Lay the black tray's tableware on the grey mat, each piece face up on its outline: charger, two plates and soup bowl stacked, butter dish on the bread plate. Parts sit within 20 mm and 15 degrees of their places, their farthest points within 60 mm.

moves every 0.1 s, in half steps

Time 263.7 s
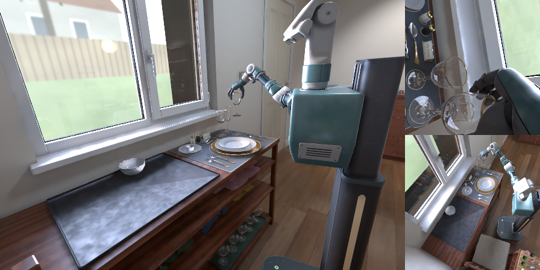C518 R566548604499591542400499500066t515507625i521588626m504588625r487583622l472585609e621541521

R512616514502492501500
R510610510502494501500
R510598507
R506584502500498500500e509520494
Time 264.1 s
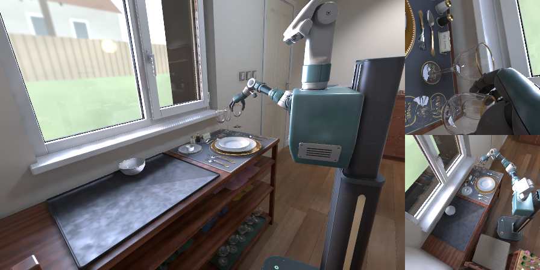C518 R568569607497590543400499496066t515507625i521588626m504588625r487583622l472585609e627546519

R502564497e504514498
R502548494e500514500
R502532494e497512500
R502522494e496508502
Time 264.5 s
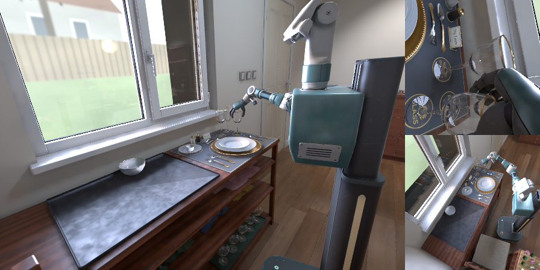C518 R568582608497590543400499495066t515507625i521588626m504588625r487583622l472585609e629549519

R501510496
R501504496
hold
hold
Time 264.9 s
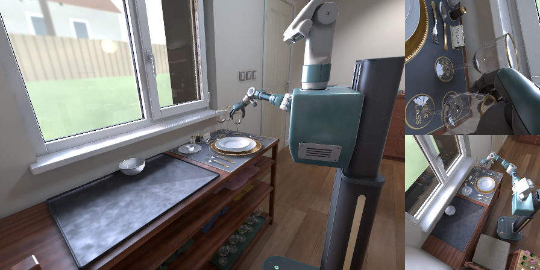C518 R568584608497590543400499496066t515507625i521588626m504588625r487583622l472585609e629549519

R502498494
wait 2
Rt500507500i500496500m500497500
Rt499500500i500499500m500499500
Rt500499500i500501500m500501500r500501500l500501500
Rt500499500i500502500m500502500r500502500l500502500
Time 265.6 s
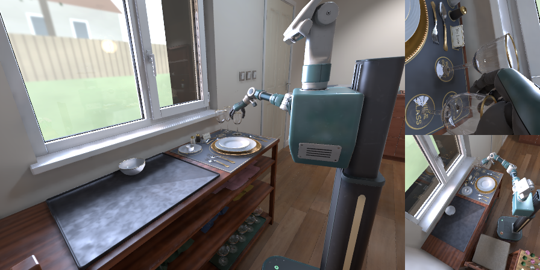C518 R568584608497590543400499496069t515505625i521589626m504589626r487583622l472585609e629549519

Rt500498500i500503500m500503500r500503500l500503500
Rt500497500i500503500m500503500r500504500l501500501
Rt500491500i500508500m500509500r500513500l500508498
Rr500513500l500510496
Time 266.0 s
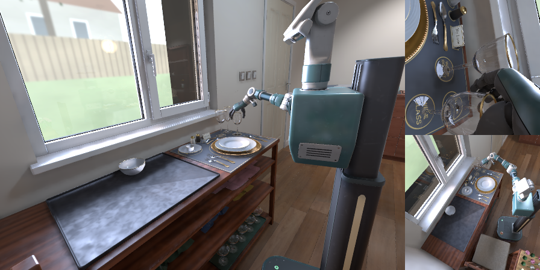C518 R568584608497590543400499496082t515499625i521596626m504595626r487592622l472591609e629549519

Rr500511500l500510496
Rl500506497
R502488494t500499500
R503470490
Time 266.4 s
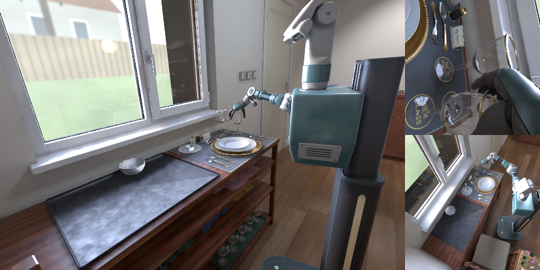C518 R568583608497590543400499495089t515495625i521598626m504599626r487600622l473596607e629549519

R503446485
R502428480
R503420478
R503426478
